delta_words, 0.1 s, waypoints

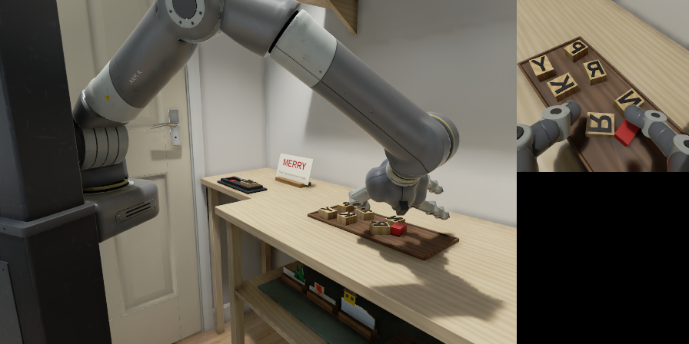R 282 230 702, 12 61 78, 99 -4 -12, 48, tips 0 -37 176, 30 124 157, 0 35 178, -30 125 157. Base. Camera 306, 0 20 98, 100 2 0

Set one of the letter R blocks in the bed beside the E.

R left 2 down 8 tipaway 0 close 7t500503499i500499501m500496499r500499501 B500500500
